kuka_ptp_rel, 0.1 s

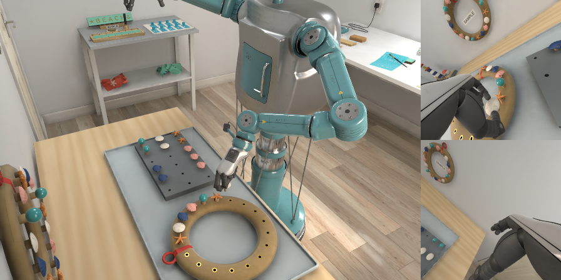R joints 114 33 -59 95 75 -111 55, 490 -170 535, 0 0 -100, 100 0 0, 96, tips 15 -12 123, 21 106 124, 4 106 125. L joints 44 65 -68 120 21 -76 93, 437 337 79, 2 -1 -100, -87 -50 -2, 17, tips 17 -24 107, 17 -68 108, 7 -44 65. Torso joints 353. Base. Camera 838 1033 820, -37 -73 -57, -89 45 0

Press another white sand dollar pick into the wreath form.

R: PTP_REL {A1 -0.01, A2 -0.02, A3 -0.02, A4 -0.05, A5 -0.02, A6 0.02, A7 -0.03}
L: PTP_REL {A1 -0.68, A2 0.62, A3 -0.10, A4 -0.73, A5 -0.39, A6 1.53, A7 0.10}
L: GRIP(12.8)
